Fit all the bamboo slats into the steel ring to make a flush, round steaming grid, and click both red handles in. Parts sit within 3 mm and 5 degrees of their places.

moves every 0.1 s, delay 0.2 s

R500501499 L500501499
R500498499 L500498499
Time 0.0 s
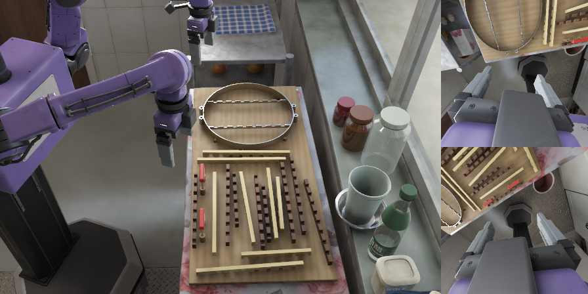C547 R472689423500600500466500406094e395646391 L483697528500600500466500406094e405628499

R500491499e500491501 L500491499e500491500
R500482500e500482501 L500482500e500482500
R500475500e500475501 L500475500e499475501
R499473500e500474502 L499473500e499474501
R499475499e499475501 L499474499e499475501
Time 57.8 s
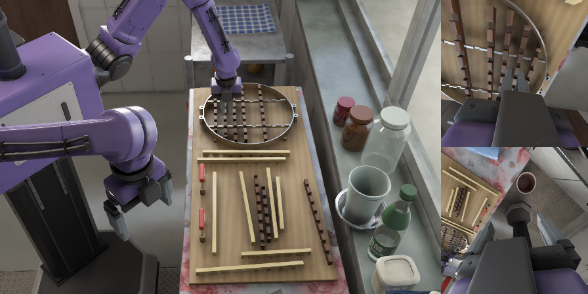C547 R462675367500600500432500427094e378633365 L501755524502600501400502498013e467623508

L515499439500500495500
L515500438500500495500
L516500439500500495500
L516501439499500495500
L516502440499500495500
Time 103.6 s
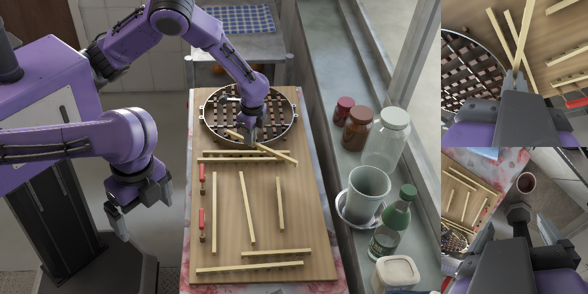C547 R462675366500600500432500427094e379633367 L517751492500600500451500413009e470629474

L488501530500478500500
L488502529500478500500
L489502529501479500500
L490503526501481500500
L492504522500484500500
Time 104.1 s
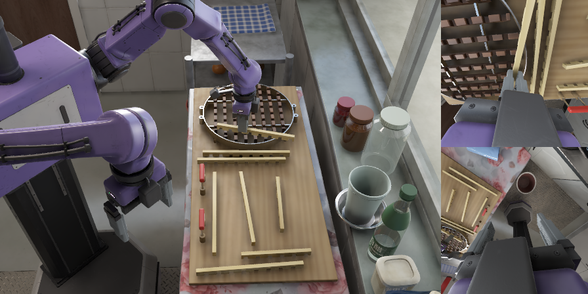C547 R462675366500600500432500427094e379633367 L512752506500600499483499402009e471629479

L494507514500489500500
L496509508500494500500
L498507503
hold
hold
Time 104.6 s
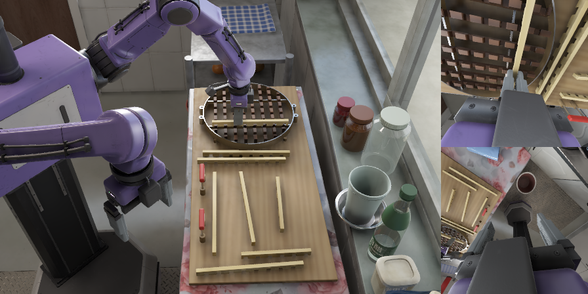C547 R462675366500600500432500427094e379633367 L509754513500600500502500400009e474630483

hold
L500505499
L500509500500499501500
L500511500
L500510500
L500509499
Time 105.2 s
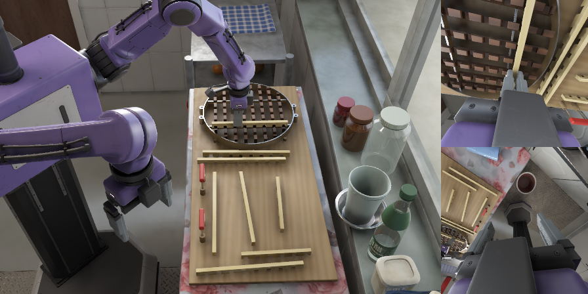C547 R462675366500600500432500427094e379633367 L509756514499600500503500400009e475632483

L499508499
L499506499
hold
hold
L500502499500500500510
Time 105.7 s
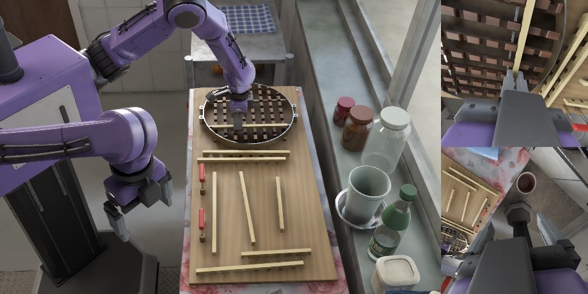C547 R462675366500600500432500427094e379633367 L509759514499600500503500400009e477633484

hold
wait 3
L500501500
L500500499
L500494496
L501488490
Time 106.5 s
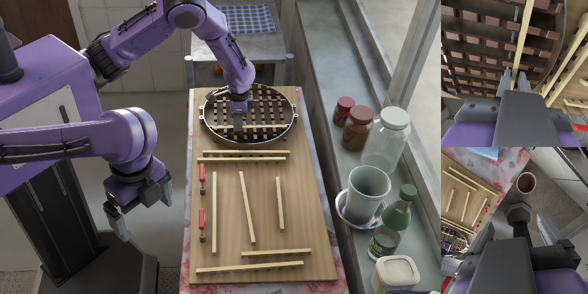C547 R462675366500600500432500427094e379633367 L509759514499600500503500400018e477633484

L502487475500501500500e488492476
L502491459e487495468
L503498445e487499463
L504504439500501500500e487503464
L504509443500501499500
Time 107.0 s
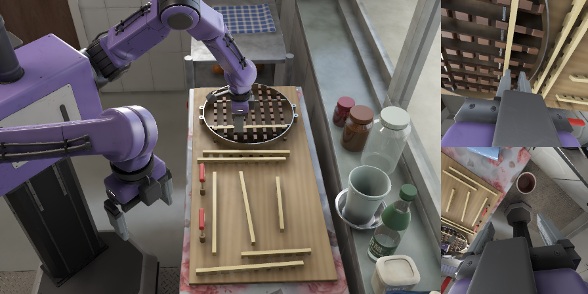C547 R462675367500600500432500427094e378633366 L510755504499600500502500400019e472631474

L503511452
L502512466
L502511479
L501508491
hold
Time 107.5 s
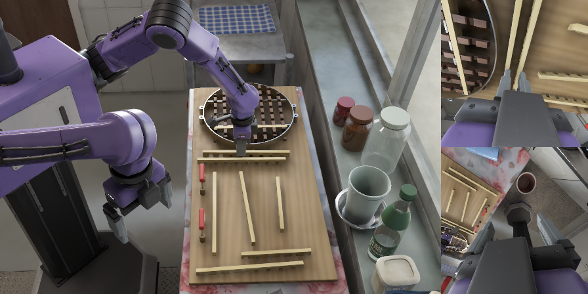C547 R462675366500600500432500427094e379633367 L511759482500600500501500400019e469634463

L500501498500501500500
hold
hold
L500504501
L501507502
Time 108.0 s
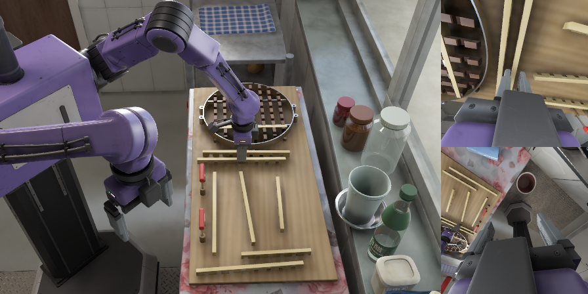C547 R462675366500600500432500427094e379633367 L512760481500600500500500400019e469635463

L500510502
L500510500
L499508500
hold
hold
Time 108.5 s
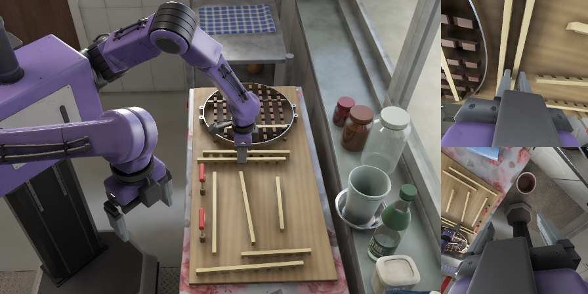C547 R462675366500600500432500427094e378633367 L512762481500600500500500400019e471636464

hold
L500501499500500500481
hold
hold
hold
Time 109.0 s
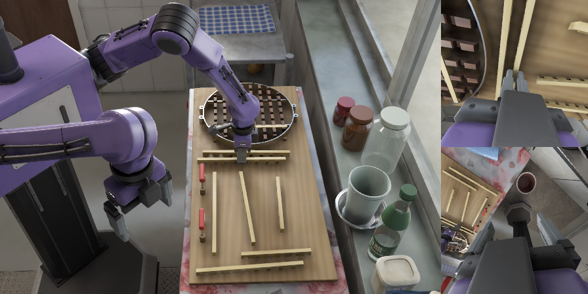C547 R462675366500600500432500427094e378633367 L512763481500600500500500400009e472637464

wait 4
L500490500
L500480501
L501476509
L502479520
L505485534e502493514
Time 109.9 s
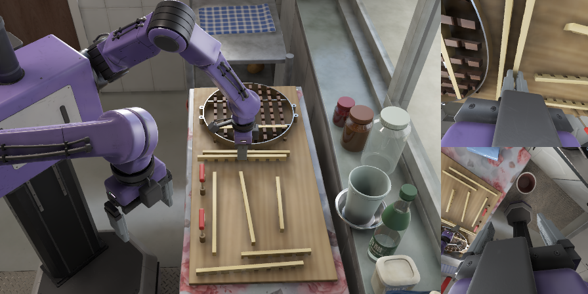C547 R462675366500600500432500427094e379633367 L512759482500600500500500400009e470635464

L508488544500499501500
L510491550
L510493552500499500500
L509496552
L508498551501499499500
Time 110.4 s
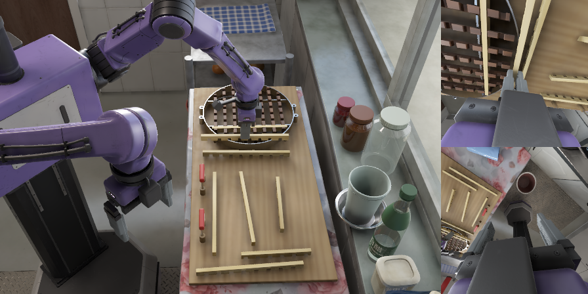C547 R462675366500600500432500427094e378633367 L516752501499600499501499400009e472631474

L507501546
L507504538e511508520
L505508525
L502510513
hold
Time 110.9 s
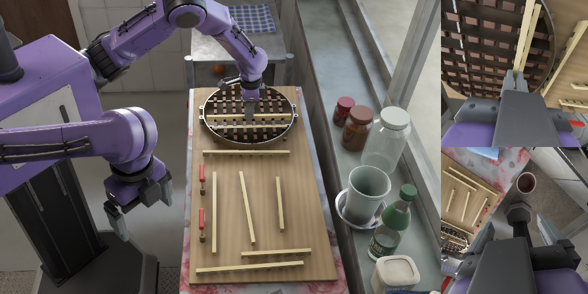C547 R462675366500600500432500427094e378633367 L519753521500600500502500400009e477634485

hold
hold
hold
hold
hold
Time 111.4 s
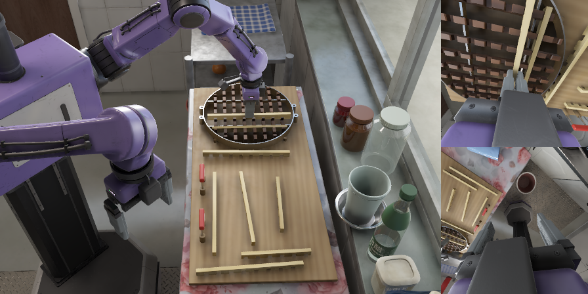C547 R462675367500600500432500427094e378633366 L519754523500600500502500400009e478635486

hold
L500500496
L500500495
hold
hold
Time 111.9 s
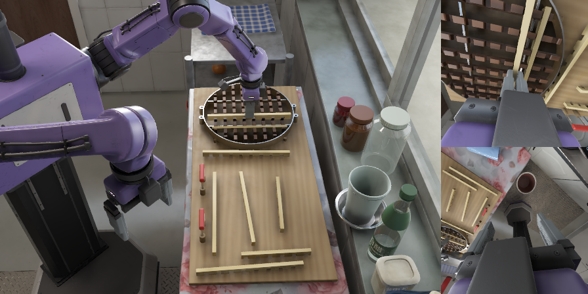C547 R462675367500600500432500427094e378633366 L519754522500600500502500400009e478634485

hold
hold
hold
L500505500
L500509500
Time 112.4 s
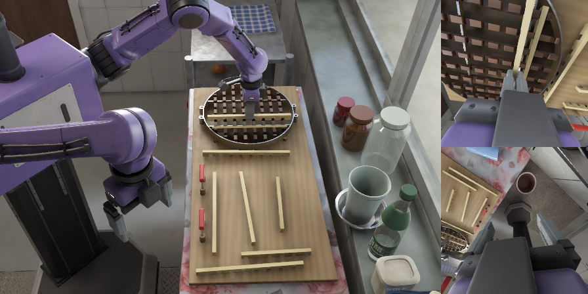C547 R462675366500600500431500427094e378633366 L519754521500600500502500400009e478634485

L500512501
L501511501
L500511501
L500510501
hold
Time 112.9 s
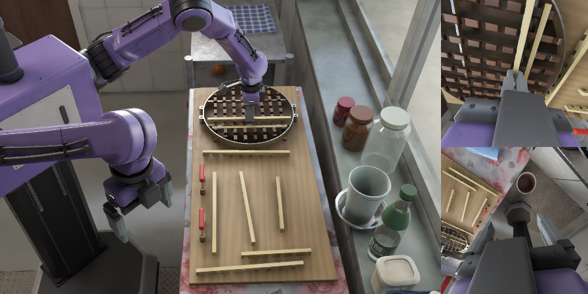C547 R462675366500600500432500427094e378633367 L519757521500600500502500400009e480636487

hold
hold
hold
hold
L500502500
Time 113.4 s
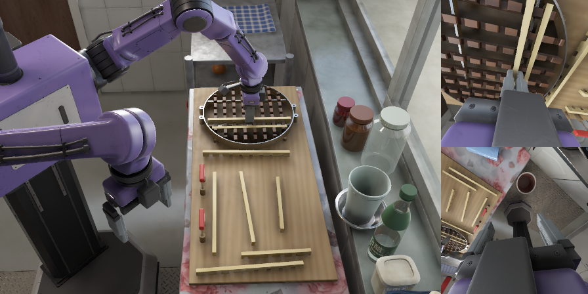C547 R461675366500600500432500427094e379633367 L519758521500600500502500400009e480637487

L500497500
L500493500
L499489499
L499491499
hold
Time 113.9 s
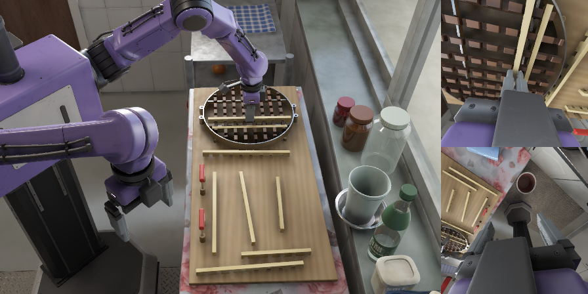C547 R462675366500600500432500427094e379633367 L519757522500600500502500400009e480636487

hold
hold
hold
hold
hold
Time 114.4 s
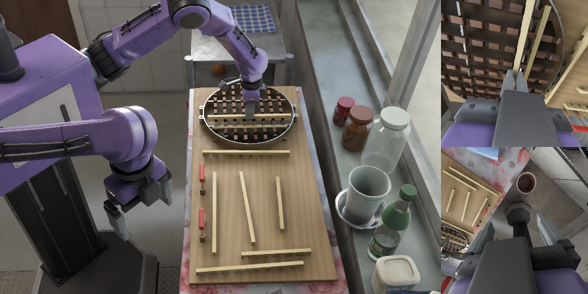C547 R462675367500600500432500427094e378633366 L519755522500600500502500400009e478635486

hold
L500501499
hold
hold
hold
L500504501501499501500
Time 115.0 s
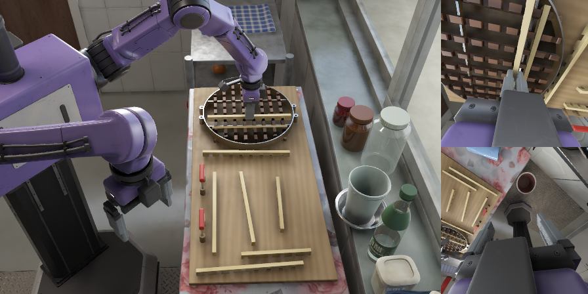C547 R462675366500600500432500427094e378633366 L519755521500600500502500400009e479635486

L500507501502499501500
L501509501
L501509500
L500509500
L499508500
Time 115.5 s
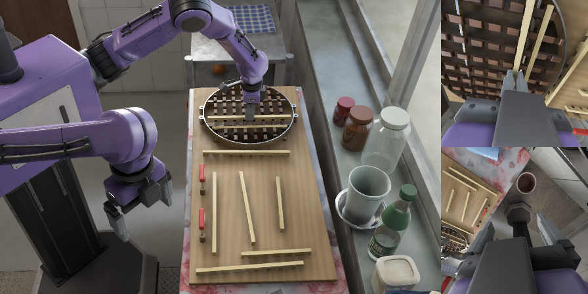C547 R462675366500600500432500427094e379633367 L519757522499600502503502400009e480637486

L499506499
hold
hold
hold
hold
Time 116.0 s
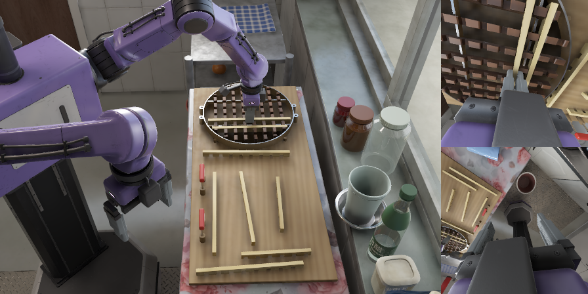C547 R462675366500600500432500427094e379633367 L519759522500600502503502400009e481638487

L500502499500500500510
hold
L500502499
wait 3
L500501499
L500496495
L501491489
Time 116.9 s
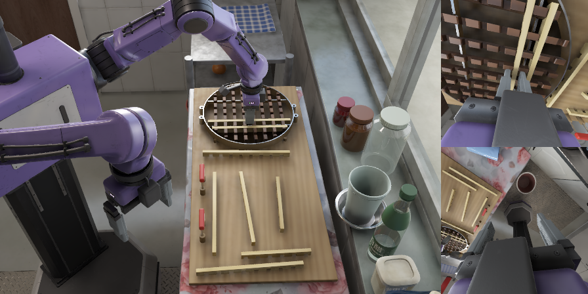C547 R462675366500600500432500427094e379633367 L519759522500600502503502400018e481638487

L503489475e492493478
L504492460e490495470
L505495446e489498464
L506497438500499500500e487500464
L507498435e487502464
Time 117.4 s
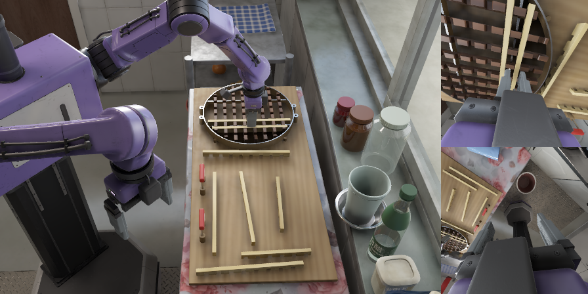C547 R462675367500600500432500427094e378633366 L521756510500600502503502400019e477636477

L507498434
L507499435
L506500436
L507501438499500500500
L507502439
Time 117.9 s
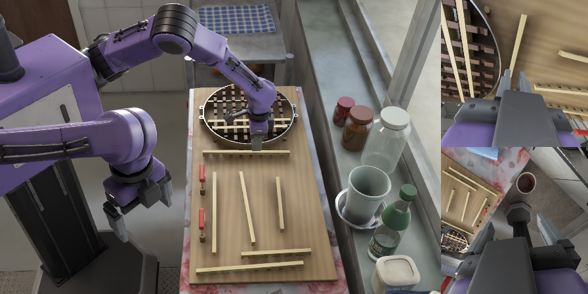C547 R461675365500600500431500427094e378633366 L523754481500600502504502400019e470638461

L508503440e488513473
L507503439499499500500e487514473
L506503437e489516475
L506503435e490517478
L506503436e492519480
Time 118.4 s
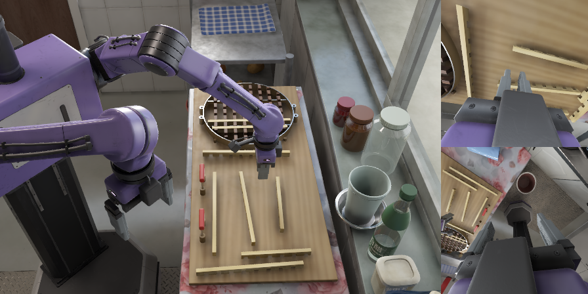C547 R462675367500600500432500427094e379633367 L526755457500600501505501400019e466642451

L506504437499500500500e494520483
L507505438e496522485
L507506438e499525487
L507506437e500528489
L506506439499499499500
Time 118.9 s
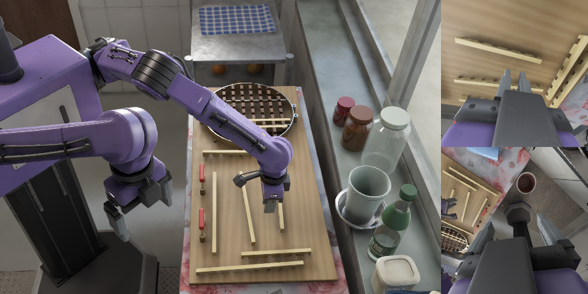C547 R462675366500600500432500427094e379633367 L530757425499600501505501400019e463654440

L505507445
L505507454
L504506466499500500500
L503505478
L502504489
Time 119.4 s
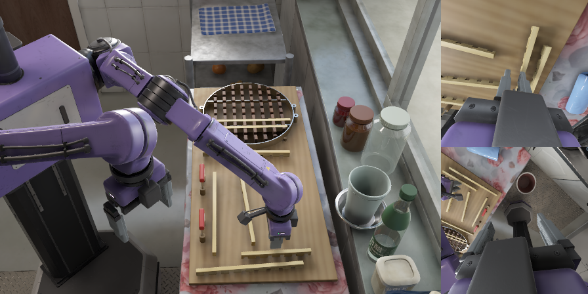C547 R462675366500600500432500427094e378633367 L532759403500600501506501400019e465665438

hold
L500501498
hold
hold
L500501500
hold
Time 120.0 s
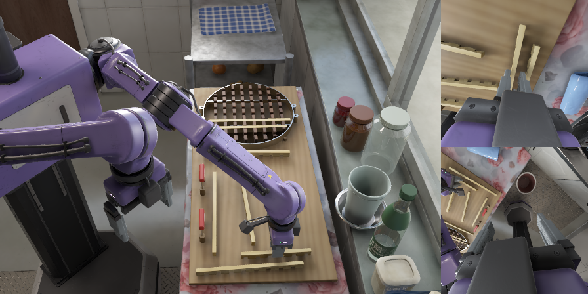C547 R462675366500600500432500427094e378633367 L532760399500600500506500400019e467671438

L500501501
L500501502
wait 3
L500504500
L500507500
L500511501
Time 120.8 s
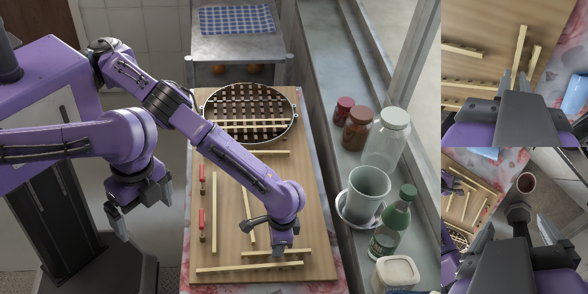C547 R462675366500600500432500427094e379633367 L532760400500600500506500400019e467670438

L500511500
L500508500
L500504500
hold
L500501500500500500481
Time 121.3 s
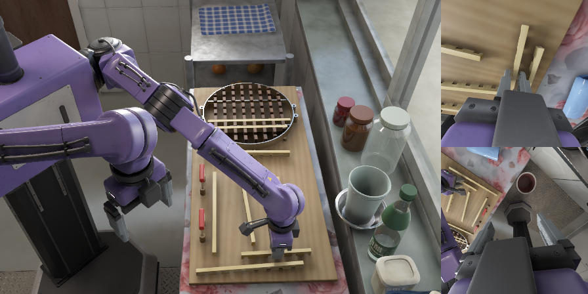C547 R462675366500600500432500427094e378633367 L532763400500600500506500400019e467673439

hold
hold
hold
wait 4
L499491500
L499481502
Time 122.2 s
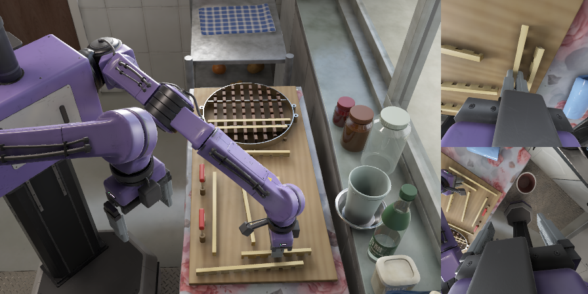C547 R462675366500600500432500427094e379633367 L532763400500600500506500400009e467673439

L498477512
L496483526
L495489542e489467500
L494493554
L493494561
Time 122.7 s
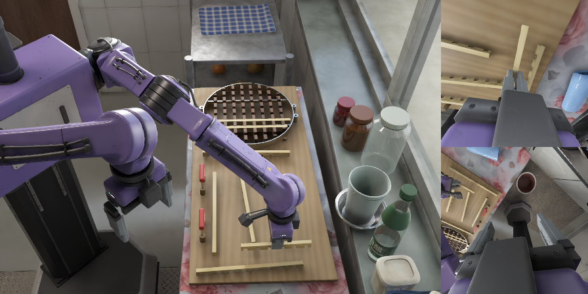C547 R462675366500600500432500427094e379633367 L532756405500600500506500400009e464661439

L492495563501501500500
L491495563
L491495563
L492496562
L492497562e505480519
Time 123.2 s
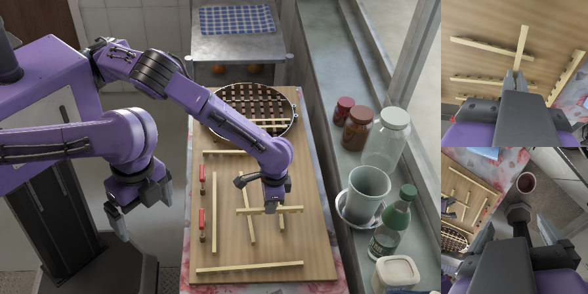C547 R462675366500600500432500427094e379633367 L528753433500600500505500400009e462647444

L492498563e506482520
L492498563500501500500e508484522
L492498563
L492499562
L492500563
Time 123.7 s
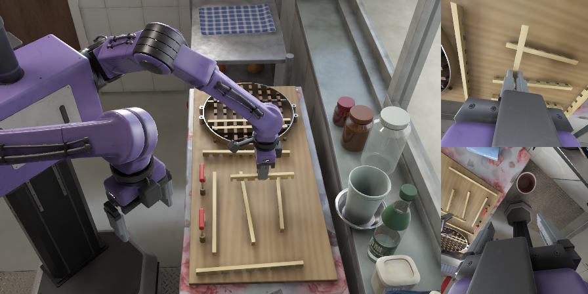C547 R462675366500600500432500427094e379633367 L525752458500600500504500400009e464639451

L492501562501501500500
L492502562
L492503561e513496531
L493503555
L494504546
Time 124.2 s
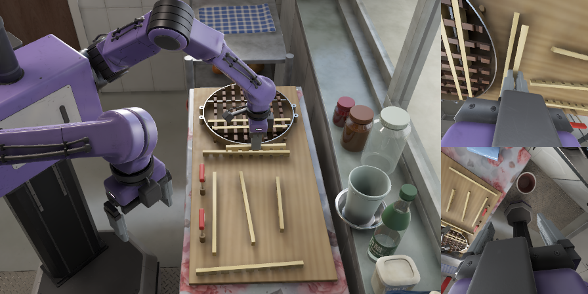C547 R462675366500600500432500427094e379633367 L522751487500600499503499400009e470634466

L496506530
L497509517
hold
L500504501
L500501499
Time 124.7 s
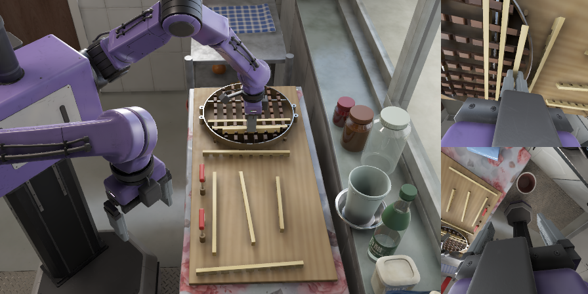C547 R462675366500600500432500427094e378633367 L520754506500600500503500400009e476634477

hold
hold
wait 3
L500500498
hold
hold
